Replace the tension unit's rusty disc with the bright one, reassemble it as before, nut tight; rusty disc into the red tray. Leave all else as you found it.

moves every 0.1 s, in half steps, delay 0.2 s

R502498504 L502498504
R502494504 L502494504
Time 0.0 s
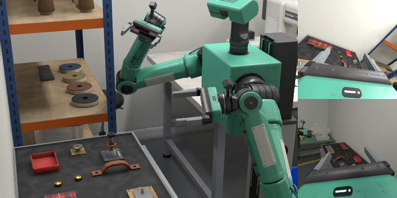C522 R487613685468511406410465526110e473685775 L517639578400509497494466594110e603719564

R502482504e500486500 L502482504e500484500
R504466503e503472501 L503466501e501468502
R504452503e500458500 L504452503e500454500
R502444504e497448499 L502442504e497444490
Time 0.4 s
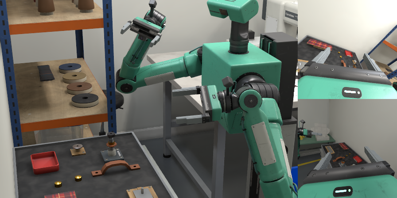C522 R487611685468512406410465526110e473684775 L517636578400509497494466594110e603718564

R502446504e497450499 L502444504e497444490
R502454504e500458500 L501454502e501454497
R502458504e502462499 L502456504e500458500
R502456504e503462501 L502456504e500458500
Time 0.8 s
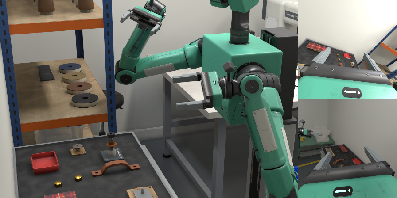C522 R487600685468512406410465526110e472673775 L517625578400509497494466594110e602707563

R502456504e501462502 L502456504e500458500
R502458504e501464502 L502458504e501460502
R502464504e504470503 L504462503e501466506
R502476504e506482503 L504476503e502480512
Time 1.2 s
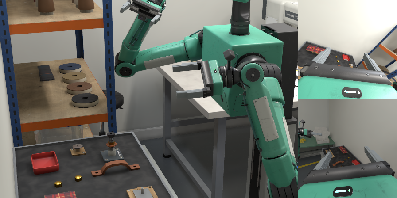C522 R487591685468512406410465526110e472664775 L517616578400509497494466594110e602698563

Re504494503 L502490504
hold
hold
hold
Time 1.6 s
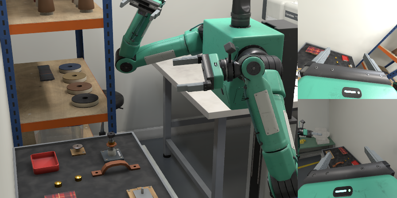C522 R487587686468512406410465526110e473659775 L517613578400509497494466594110e603693565

R504498503
L495498507493500499497
L472506515476502497500
L444516527456504494495
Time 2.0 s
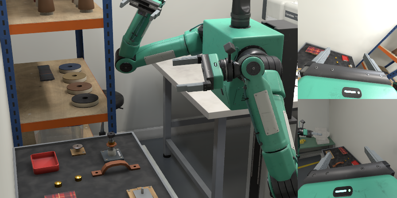C522 R487587685468512406410465526110e473659775 L517613578400509497494467594110e603693564

L422526537439506492500
L411530545428508488495
L409534551419510484500
L417534549420512481493
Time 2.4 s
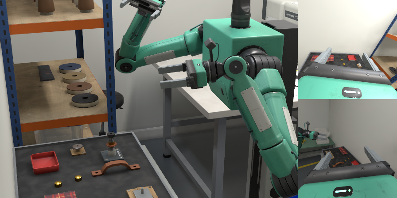C522 R487587685468512406410465526110e473659775 L503617584401513496497501600097e604687560

L437530540433514481500
L454526533446514483500e485394463
L462522527453512484500e451456485
L460524531448514483494e408520506
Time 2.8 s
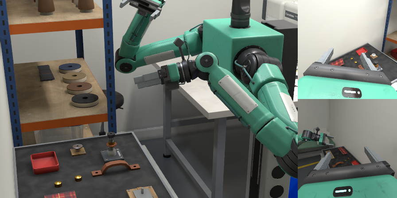C522 R487587685468512406410465526110e473659775 L487625592403524495509551585090e604662547

L447534542431524473500e366550521
L441544554416534465493e357528524
L443548560410542459500e373492518
L453548557411548457493e388472519
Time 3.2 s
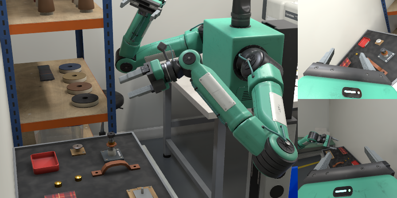C522 R487587685468512406410464526110e473659775 L477632599407537495529580553077e587661547

L465548553417554454500e399468522
L473548551422560451494e407466525
L478548548428568450500e417466526
L483548545435572451494e425468529
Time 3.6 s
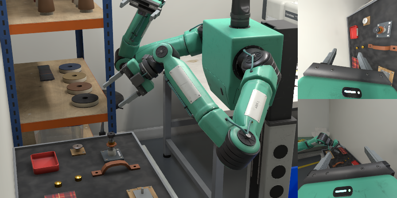C522 R487587685468512406410465526110e473659775 L467643611422563495562576483064e562657552

L489546540444574450500e432470529
L496542536453576450495e437472531
L502540533462578450500e448462525
L504538529469580451495e455448522
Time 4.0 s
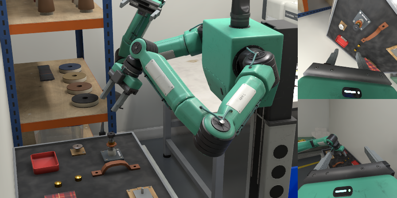C522 R487587685468512406410465526110e473659775 L463653619448585496557531424053e546650557

L506536524479580452500e464436517
L508536519486576453496e468440517
L509540513494568458500e473452517
L508544511498556467500e477480517
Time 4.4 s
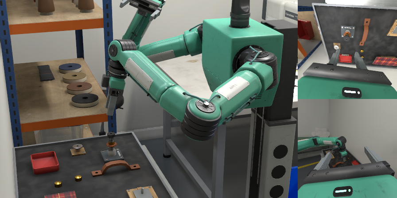C522 R487587686468512406410465526110e473659775 L464662625480598498509500400044e537639562

L506538506501532481500e484502513
L504528503501512493500
L504516500
L504506503
